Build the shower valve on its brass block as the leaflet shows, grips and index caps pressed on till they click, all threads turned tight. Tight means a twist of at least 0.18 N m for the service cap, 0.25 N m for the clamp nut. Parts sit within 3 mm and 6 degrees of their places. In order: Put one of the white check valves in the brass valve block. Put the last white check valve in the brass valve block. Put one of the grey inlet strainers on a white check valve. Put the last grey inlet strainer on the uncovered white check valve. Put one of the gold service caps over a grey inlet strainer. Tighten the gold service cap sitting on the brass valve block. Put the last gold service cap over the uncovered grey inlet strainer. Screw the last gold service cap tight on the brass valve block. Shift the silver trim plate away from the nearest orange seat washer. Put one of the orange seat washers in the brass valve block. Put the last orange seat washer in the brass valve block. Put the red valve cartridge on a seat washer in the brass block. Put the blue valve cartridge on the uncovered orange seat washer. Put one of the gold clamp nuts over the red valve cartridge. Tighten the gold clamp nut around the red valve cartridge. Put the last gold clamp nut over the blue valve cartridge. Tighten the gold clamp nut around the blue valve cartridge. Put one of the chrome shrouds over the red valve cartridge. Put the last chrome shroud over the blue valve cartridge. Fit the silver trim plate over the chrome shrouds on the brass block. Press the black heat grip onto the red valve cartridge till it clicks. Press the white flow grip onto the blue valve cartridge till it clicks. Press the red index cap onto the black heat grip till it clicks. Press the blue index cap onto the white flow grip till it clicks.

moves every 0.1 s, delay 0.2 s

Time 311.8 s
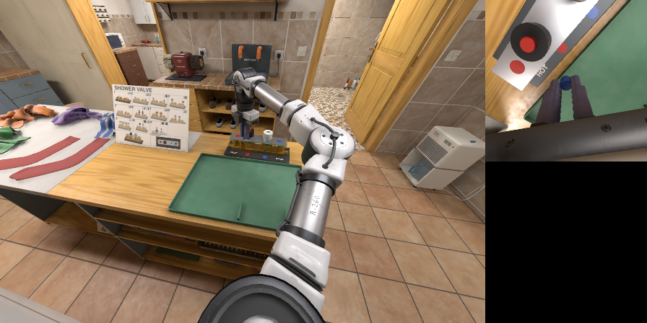C542 R505597402499600499567500426015e547556324

R543490517
R535499513
R521509508
R510513504
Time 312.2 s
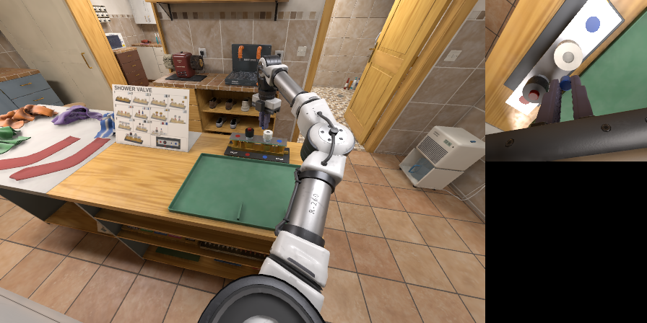C542 R524591409499600499567500426015e545554324

R503510502
R501505501
hold
hold
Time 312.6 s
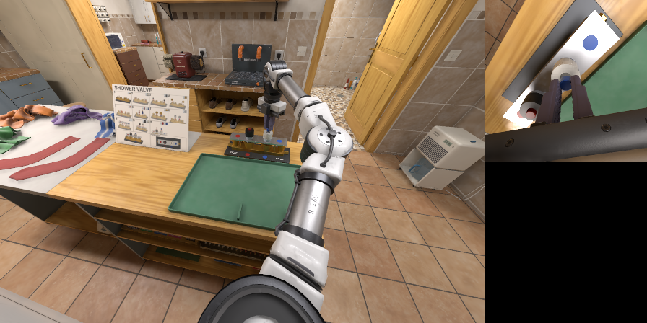C542 R529595411500600500567500426015e546556324

hold
R499501500
R499503500
R500505500
R500506500
R500505500
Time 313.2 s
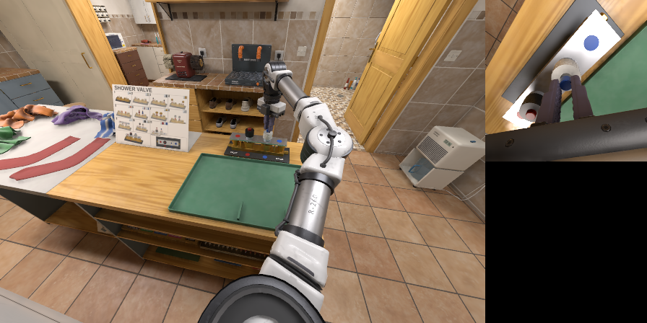C542 R528596411500600500567500426015e546556324

R500505500
R500505500
R500506500
R500508500
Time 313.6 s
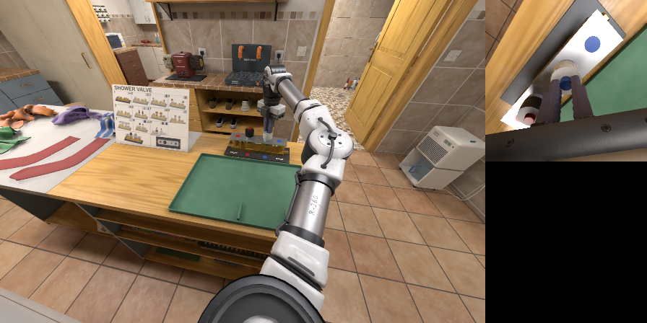C542 R528598411500600500567500426015e547557324

R500510500
hold
hold
R500506500
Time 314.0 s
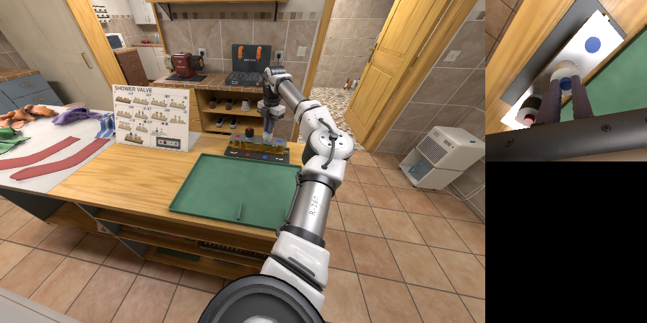C542 R529598411500600501567501426015e547557325

R499503500
R499500500
R499498500
hold
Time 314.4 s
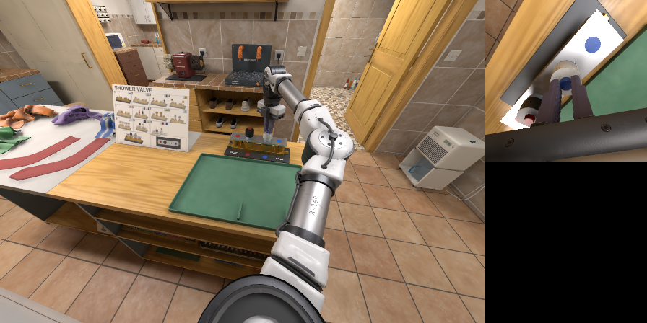C542 R528598411500600500567500426015e547557324

hold
R500497500500500500515
hold
hold
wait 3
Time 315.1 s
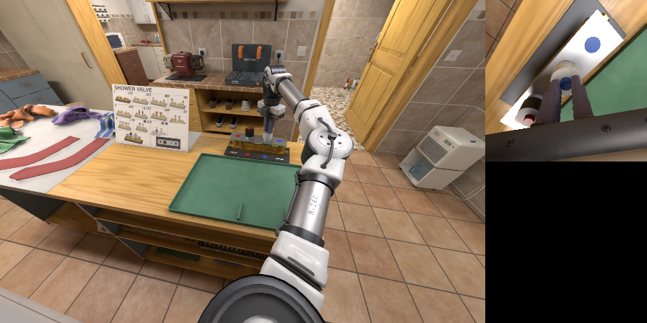C542 R528598411500600500567500426019e546557324

hold
hold
hold
R500491499
R500480500
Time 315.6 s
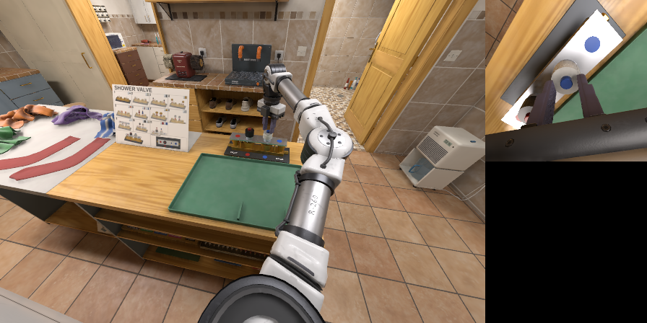C542 R528597411500600500567500426030e546557324

R499466500
R500457500
R500453500
R500454500
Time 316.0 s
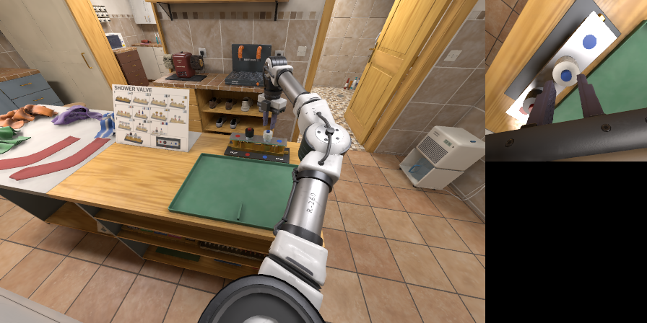C542 R528589411500600500567500426030e543553325

R500462500
R500473500
R500486500
hold
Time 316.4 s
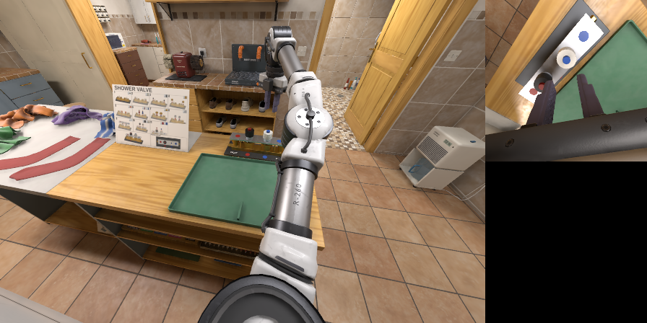C542 R528571411499600500567500426030e531544327

hold
hold
hold
hold
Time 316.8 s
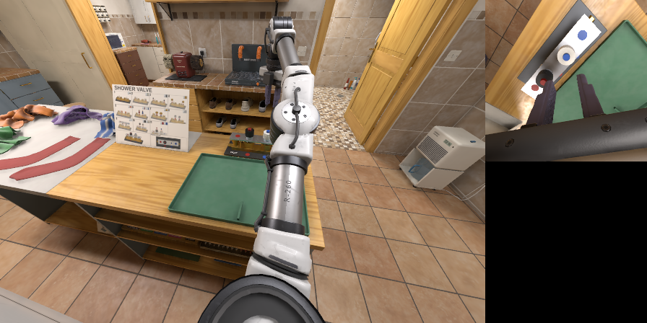C542 R528567411499600500567500426030e526543328

hold
hold
hold
hold
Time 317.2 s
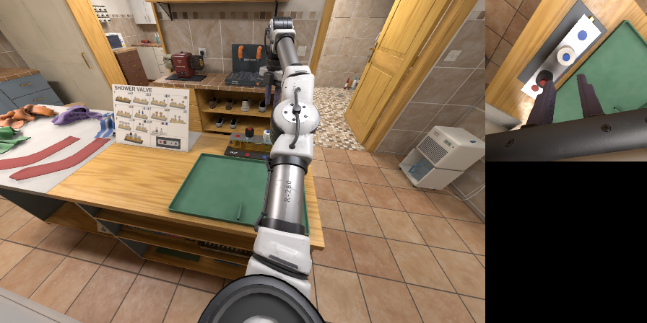C542 R528567411500600500567500426030e526543328

hold
hold
hold
hold
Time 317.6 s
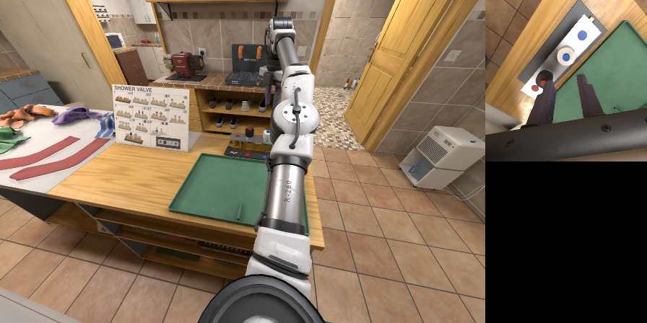C542 R528567411500600500567500426030e526543328

done
